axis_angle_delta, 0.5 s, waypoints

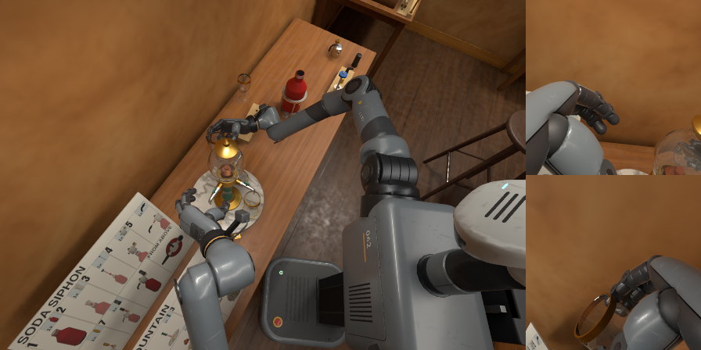R 509 -431 184, 37 93 4, 92 -36 -13, 46, tips 16 14 124, 26 76 125, 6 77 125, -13 42 57. L 475 -146 371, -11 -74 -67, -99 13 2, 66, tips 17 -5 124, 27 -88 125, 6 -88 124, -13 -40 67. Base. Camera 385 84 1012, -5 -44 -90, -99 -10 10

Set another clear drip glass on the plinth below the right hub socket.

right position: -8.6 1.9 -4.4; rotation: -0.39 0.02 -0.92 27.3; gripper: 3.1; thumb: 0.1 1.4 -0.1; index: -0.1 -0.6 -0.1; middle: 0.0 -0.7 -0.1; ring: 0.0 -0.1 0.0
left position: 0.0 0.1 0.0; gripper: 6.6; thumb: 0.0 0.0 0.0; index: 0.0 0.0 0.0; middle: 0.0 0.0 0.0; ring: 0.0 0.0 0.0
base: 0.0 0.0 0.0
